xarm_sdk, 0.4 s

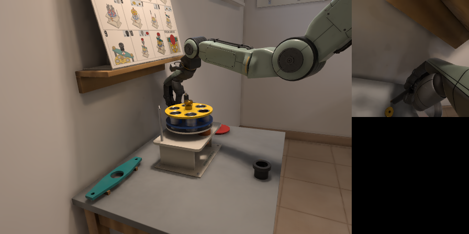R 661 -467 134, 0 0 -100, 71 -71 1, 8, tips 20 44 148, 31 71 150, 8 70 150, -13 50 69. Camera 500 439 397, 17 -93 -32, -99 -15 -6
arm.set_servo_cartesian([660.9, -467.0, 133.6, 179.7, 0.0, 44.9])
arm.set_gripper_position(56)
arm.move_thumb(19.9, 43.9, 148.2)
arm.move_index(31.4, 71.4, 149.6)
arm.move_middle(8.4, 69.8, 149.9)
arm.move_ring(-13.5, 50.4, 69.1)

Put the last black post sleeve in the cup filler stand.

arm.set_servo_cartesian([599.8, -446.7, 183.0, 179.6, 0.0, 45.7])
arm.set_gripper_position(0)
arm.move_thumb(20.9, 60.9, 142.2)
arm.move_index(29.3, 62.4, 146.6)
arm.move_middle(7.2, 61.7, 145.8)
arm.move_ring(-13.4, 50.9, 67.2)
